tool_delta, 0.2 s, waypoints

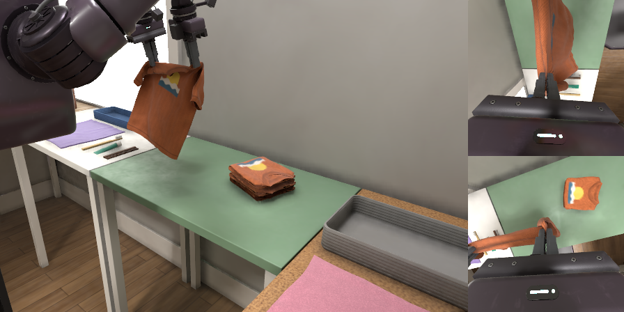R -109 119 995, 17 97 20, 65 4 -76, 2. L -251 132 1110, 16 97 20, -74 25 -63, 3. Base. Camera 482, 1 38 93, 100 -2 0

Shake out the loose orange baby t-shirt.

R548493479499500499498 L491451479500499500498 B500500500
